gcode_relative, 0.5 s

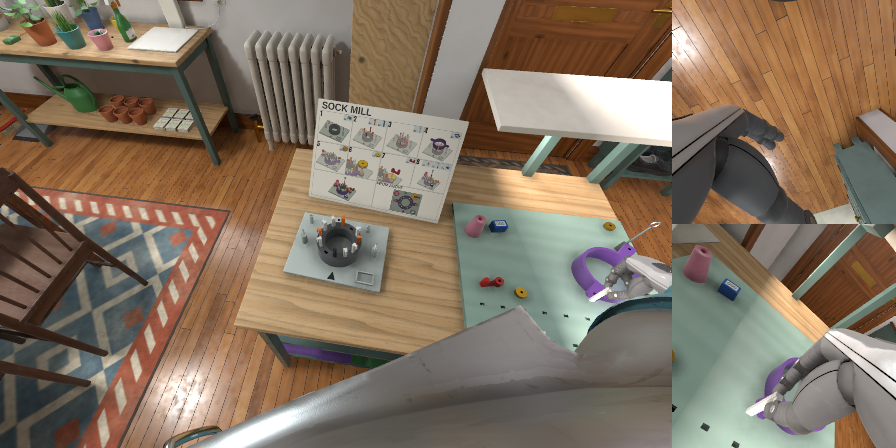R 119 -677 915, -1 0 -100, 82 -57 -1, 0, tips 15 35 124, 16 57 126, 7 44 64. L -258 381 718, -95 20 -25, -27 -9 96, 96, tips 15 12 123, 21 -106 124, 4 -106 125. Base. Head -21 54. Camera 95 -26 1505, 55 -21 -81, -36 -93 0

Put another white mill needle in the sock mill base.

T1 G91 G1 X129.0 Y25.4 Z22.2 A-0.1 B0.1 C3.0 S0.0
